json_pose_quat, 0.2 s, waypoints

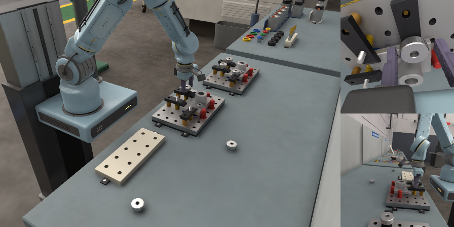R 391 256 92, 1 0 -100, 7 100 0, 48. Base. Camera 871 -672 667, -42 72 -56, 86 51 0
{"arm": {"position": [0.391, 0.256, 0.092], "rotation": [0.005, 0.034, 0.999, 0.001], "gripper": 0.048}, "base": [0.000, 0.000, 0.000]}

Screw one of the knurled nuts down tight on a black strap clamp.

{"arm": {"position": [0.402, 0.258, 0.091], "rotation": [0.004, -0.183, 0.983, 0.002]}}
